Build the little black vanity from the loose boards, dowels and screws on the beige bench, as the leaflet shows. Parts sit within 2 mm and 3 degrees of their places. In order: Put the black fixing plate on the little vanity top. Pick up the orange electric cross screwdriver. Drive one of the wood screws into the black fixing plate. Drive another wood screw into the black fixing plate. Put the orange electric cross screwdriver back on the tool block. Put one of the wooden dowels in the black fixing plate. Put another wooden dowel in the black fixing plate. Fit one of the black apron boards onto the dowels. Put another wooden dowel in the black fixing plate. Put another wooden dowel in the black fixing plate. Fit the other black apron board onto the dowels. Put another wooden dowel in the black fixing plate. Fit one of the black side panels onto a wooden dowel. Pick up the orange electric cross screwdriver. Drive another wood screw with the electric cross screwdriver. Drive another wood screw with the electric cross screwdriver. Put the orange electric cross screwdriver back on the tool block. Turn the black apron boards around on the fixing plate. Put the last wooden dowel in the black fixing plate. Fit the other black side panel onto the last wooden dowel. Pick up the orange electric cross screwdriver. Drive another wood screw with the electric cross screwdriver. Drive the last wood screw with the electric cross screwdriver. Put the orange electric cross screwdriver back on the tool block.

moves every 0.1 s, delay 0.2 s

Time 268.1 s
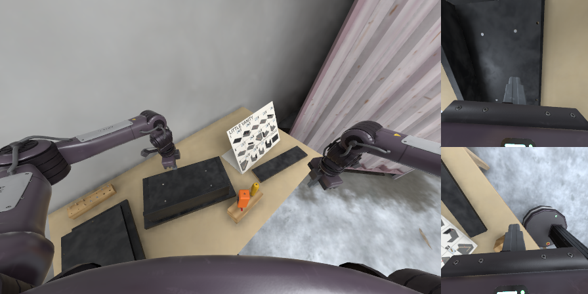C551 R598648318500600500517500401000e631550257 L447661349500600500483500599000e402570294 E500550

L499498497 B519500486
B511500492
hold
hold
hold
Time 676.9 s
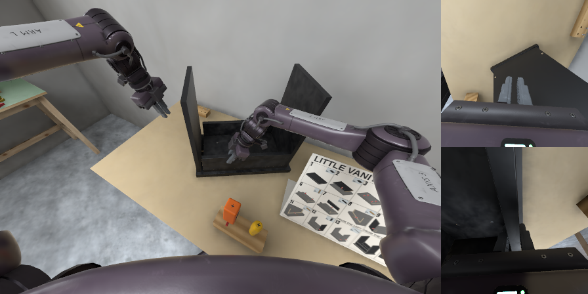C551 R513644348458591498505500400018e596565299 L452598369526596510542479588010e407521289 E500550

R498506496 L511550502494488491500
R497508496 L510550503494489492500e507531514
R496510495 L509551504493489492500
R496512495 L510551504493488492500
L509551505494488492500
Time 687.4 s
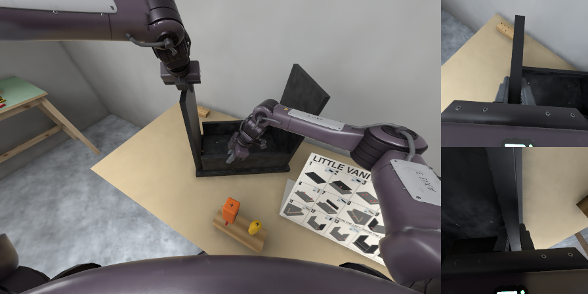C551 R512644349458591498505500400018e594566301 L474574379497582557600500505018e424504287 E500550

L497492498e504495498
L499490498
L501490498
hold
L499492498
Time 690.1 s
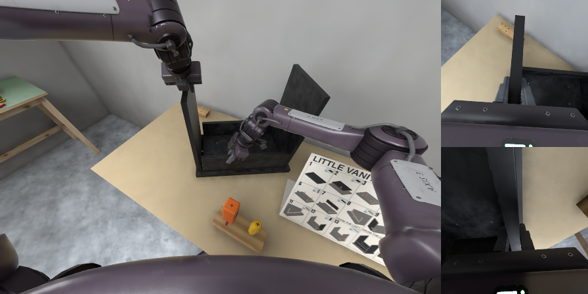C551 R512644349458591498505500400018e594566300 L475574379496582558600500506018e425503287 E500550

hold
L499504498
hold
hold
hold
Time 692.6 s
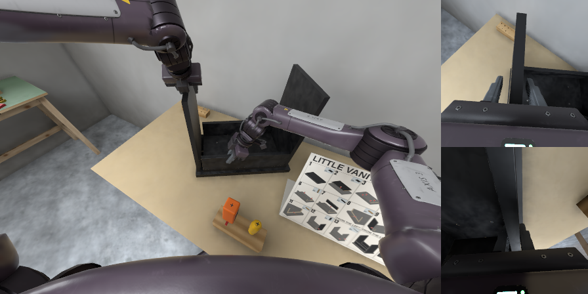C551 R512644349458591498505500400018e594566301 L475575379497582558600500506044e425504287 E500550

hold
hold
L499500499500500500466
hold
hold
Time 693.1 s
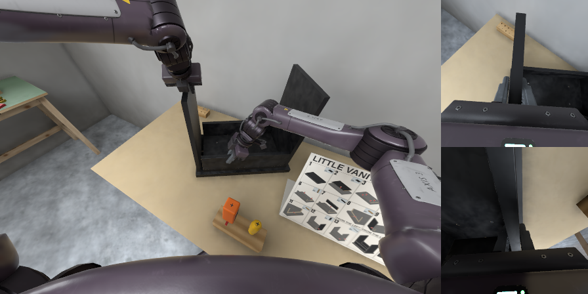C551 R512644349458591498505500400018e594566301 L475575379497582558600500506018e425504287 E500550

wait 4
L498499499
L498498499
L498497499
L499495499
L499494499
L498493499
L498493499
L499494498
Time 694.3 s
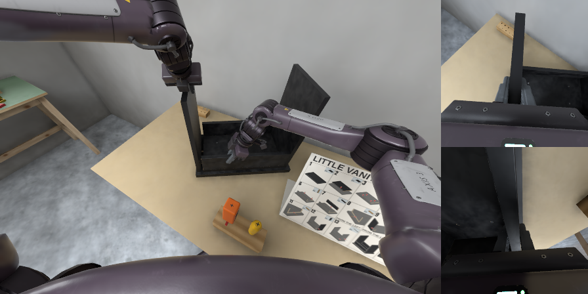C551 R512644349458591498505500400018e594566300 L475574378496582557600500506018e425504287 E500550

L499496497
L498498497
L498500498
L499501499
L499500499
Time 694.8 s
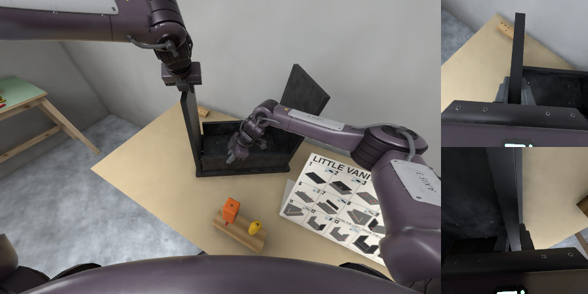C551 R512644349458591498505500400018e594566300 L475574378497582557600500506018e424503286 E500550

L498500498
L498501498500500499510
L498501498500500500509
hold
hold
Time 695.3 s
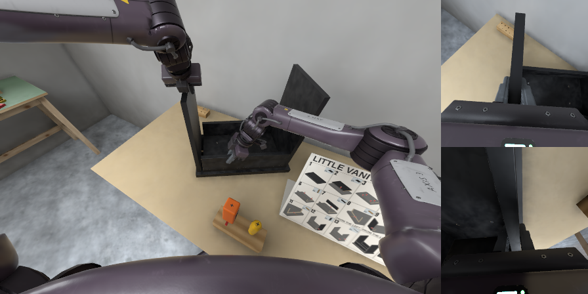C551 R512644349458591498505500400018e594566301 L475575378497582558600500506018e424504287 E500550

hold
L498501499
hold
hold
hold
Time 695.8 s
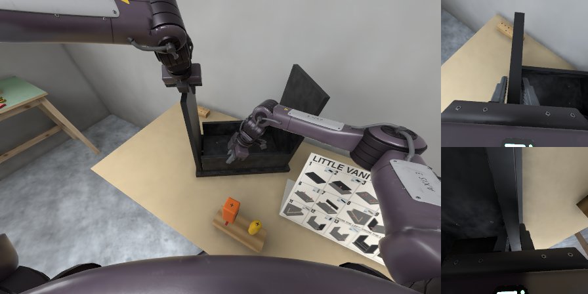C551 R512644349458591498505500400018e594566301 L475575378496581558600500506027e424504287 E500550

hold
hold
hold
L498500500500500499517
hold
hold
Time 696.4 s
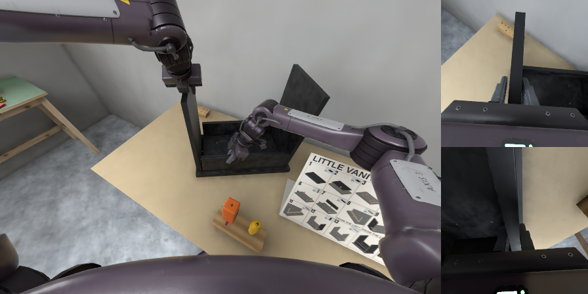C551 R512644349458591498505500400018e594566301 L475575378496582558600500506027e424504287 E500550

hold
hold
hold
hold
hold
hold
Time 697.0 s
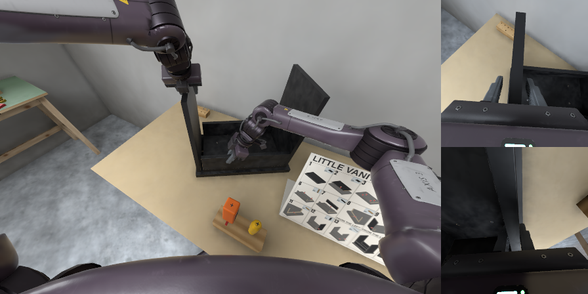C551 R512644349458591498505500400018e594566301 L475575378497582558600499506044e424504287 E500550

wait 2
L499495499
L499489499
L498481500
L498474500
L498470499e507490492
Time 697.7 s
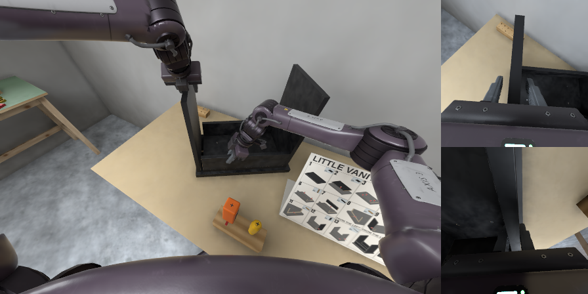C551 R512644349458591498505500400018e594566301 L475573378497582558600499506044e424503286 E500550

L496471498500499500466
L490477494498496497500
L482486487495493494500
L470497480492488491500
L462506474489483488500
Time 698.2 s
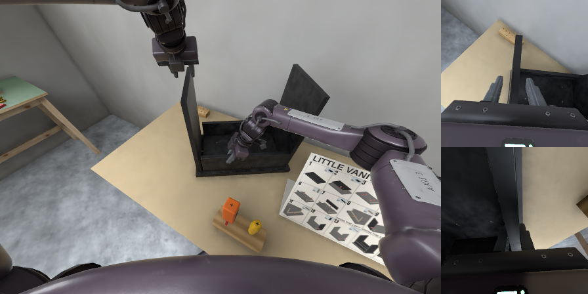C551 R512644349458591498505500400018e593566301 L473558377497582557600498509044e425499282 E500550

L458512470488481487500
L458514469488481487500
L461515471488481486500e470513487
L466518475488481486500
L476526483488483488500
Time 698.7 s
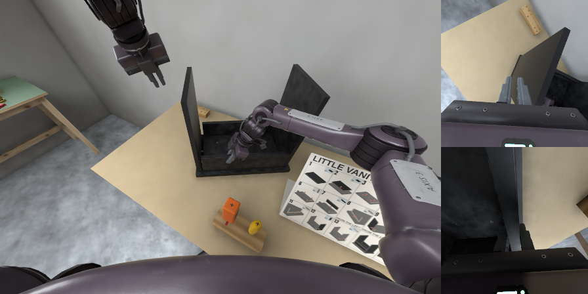C551 R512644349458591498505500400018e594566301 L454561363501592539590482540010e409503276 E500550

L488535493489485489500
L500542503491486491500
L508547509492487491500
L510550511492488491500e503520522
L509550511492487491500
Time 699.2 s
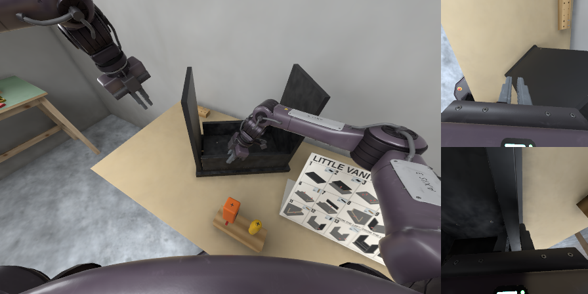C551 R513644349458591498505500400018e594566301 L445577356513597522567475570010e398513276 E500550

L510549511493487491500
L510548512493488491500
L510549512492488491500
L510549511492487491500
L510549511493487491500e508529518
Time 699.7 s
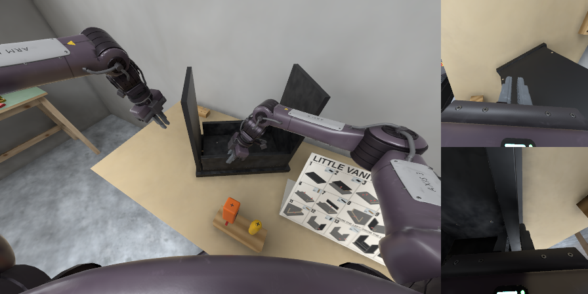C551 R512644349458591498505500400018e594566301 L451605362525596511543478587010e400526287 E500550

L510549511493487491500e511530518
L510548512493488490500
L510548512493488490500
L510548512493487491500
L511546512493488492490
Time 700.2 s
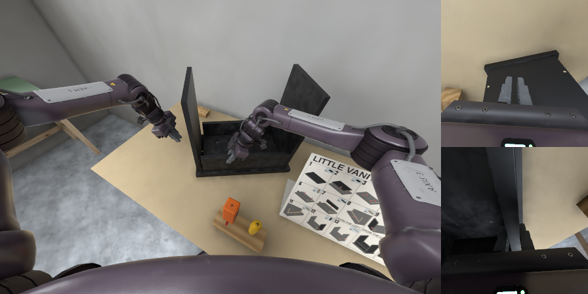C551 R512644349458591498505500400018e594566300 L457632369540592504518488598010e404543297 E500550

L511540510494490493500
L512534507496492494500
L511526504
L510519502500498499500
L508511501
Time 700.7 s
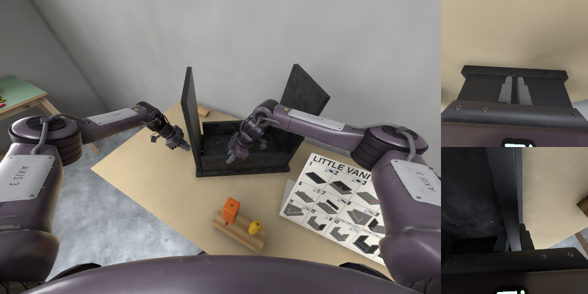C551 R512644349458591498505500400018e594566300 L463656375552585502496499600007e414562303 E500550

L505507499500500500500
hold
L499501499
hold
hold
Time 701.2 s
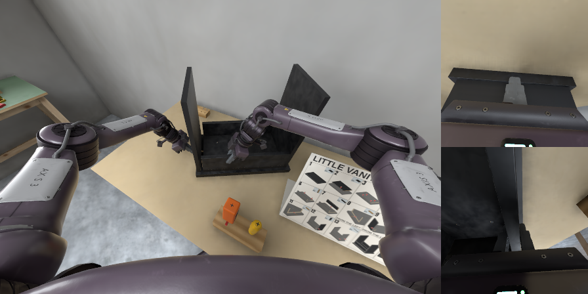C551 R512644349458591498505500400018e594566300 L468662376553585503495500600000e418567304 E500550

hold
hold
L500500499
hold
hold
L500500499
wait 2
L502499499
L505499499
L507499500500500499500
L507500500
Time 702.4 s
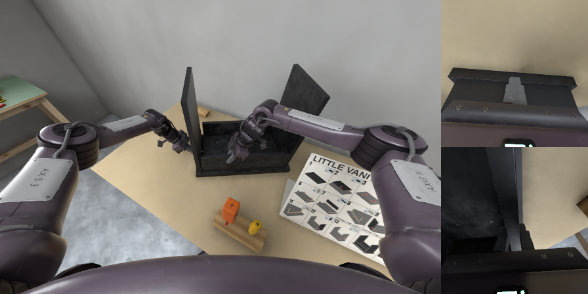C551 R512644349458591498505500400018e594566301 L468662375553585503495500600000e419567304 E500550

L507500500
L506499500
L505499499
L505499499
hold
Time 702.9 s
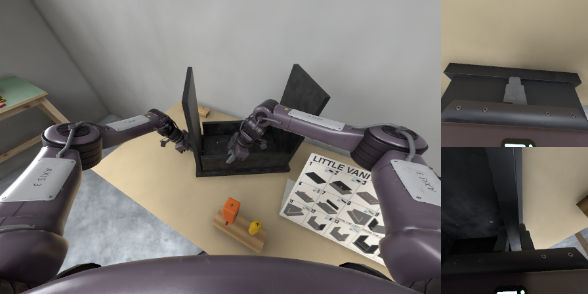C551 R513644349458591498505500400018e594566301 L472662376553585503495500600000e420567305 E500550

hold
hold
L504500500
L507500500
L509500499
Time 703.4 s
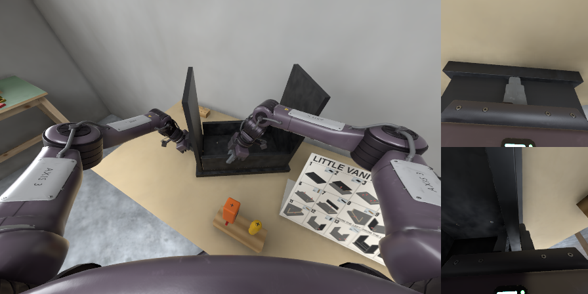C551 R513644349458591498505500400018e594566300 L473662376553585503495500600000e421567305 E500550

L511499499
L513499499
L515498499
L516498499
L517498499
